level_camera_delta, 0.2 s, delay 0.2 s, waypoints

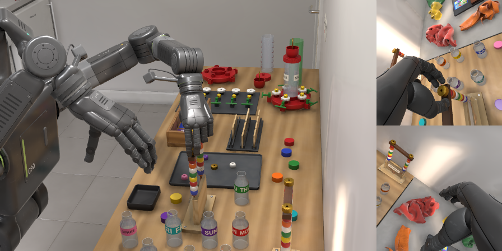R -149 482 823, 0 100 0, 98 0 -20, 96, tips 15 -12 123, 21 106 124, 4 106 125, -13 107 122, -28 104 102. L -27 666 1177, 0 100 1, -16 -1 99, 28, tips 14 -25 124, 23 -68 125, 7 -69 125, -10 -40 66, -21 -39 60. Base. Camera 914, -2 46 89, 100 5 0

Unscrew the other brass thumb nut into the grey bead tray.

R500500499 L501501499500602501501t500500500i500500500m500500500r500499499l499500499 B500500500
